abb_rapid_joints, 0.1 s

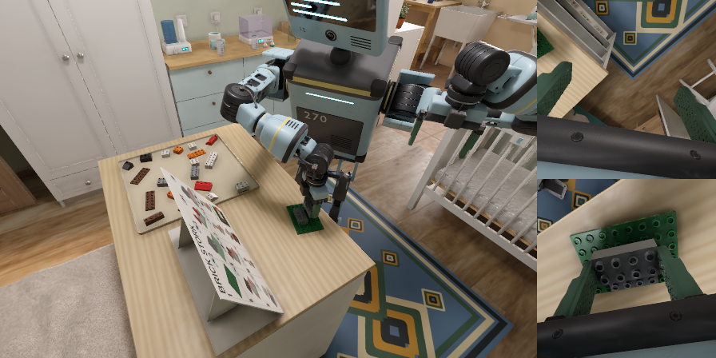R joints 120 1 -107 92 96 -73 138, 423 64 896, 0 0 -100, 75 66 0, 63. L joints 150 70 -86 120 -59 115 -123, 338 340 1185, 0 0 -100, 0 100 0, 110. Torso joints 431. Base. Camera 1048 201 1583, -67 -32 -67, -45 89 2
T_ROB_R: MoveAbsJ [120.0,1.2,-107.2,92.1,95.7,-72.8,137.8], vmax, fine, tool0;
T_ROB_R: g_MoveTo 62.5;
T_ROB_L: MoveAbsJ [149.9,70.1,-86.4,119.9,-58.5,114.9,-122.7], vmax, fine, tool0;
T_ROB_L: g_MoveTo 110.0;
Set_torso [431.0];
Set_base [0.0,0.0,0.0];

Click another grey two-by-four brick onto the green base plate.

T_ROB_R: MoveAbsJ [118.8,1.1,-108.0,91.8,94.6,-72.0,137.8], vmax, fine, tool0;
T_ROB_R: g_MoveTo 52.7;
T_ROB_L: MoveAbsJ [149.9,70.1,-86.4,119.8,-58.6,114.9,-122.7], vmax, fine, tool0;
Set_base [-0.1,0.0,0.0];
